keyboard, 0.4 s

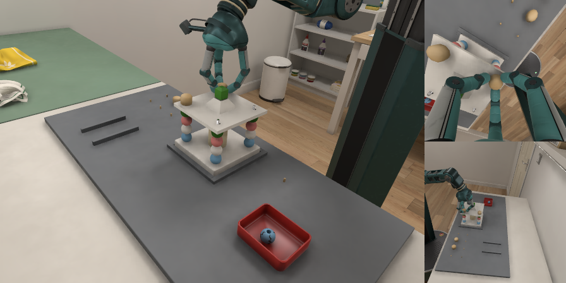R 36 276 650, 0 100 0, 74 0 67, 23, tips 0 -19 152, 17 10 152, -18 10 152. Base. Camera 429, 3 56 83, 100 -5 0

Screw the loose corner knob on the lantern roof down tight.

> f1 w1 q30 z7 thumb 0 -5 0 index 5 3 1 middle -4 3 0
